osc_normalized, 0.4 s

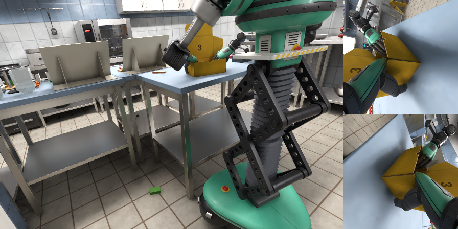R 496 -114 885, 49 -1 -87, 1 100 -1, 30, tips 15 24 125, 21 69 126, 4 69 125, -13 70 121, -28 89 109. L 521 97 884, 47 -12 -87, 22 98 -1, 30, tips 15 -24 124, 21 -69 126, 4 -69 125, -12 -69 121, -27 -74 109. Base. Camera -558 660 1117, 86 -32 -40, -38 -92 -9

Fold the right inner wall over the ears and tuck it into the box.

[-0.005, 0.002, 0.220, 0.018, 0.096, -0.004, 0.37, 0.000, 0.000, 0.000, 0.000, 0.000, 0.000, 0.000, 0.000, 0.000, 0.000, 0.000, 0.000, 0.001, -0.041, -0.002, -0.008, 0.001, 0.224, 0.017, 0.095, 0.002, 0.37, 0.000, 0.000, 0.000, 0.000, 0.000, 0.000, 0.000, 0.000, 0.000, 0.000, 0.000, 0.000, 0.000, 0.000, 0.000, 0.000, 0.000, 0.000]
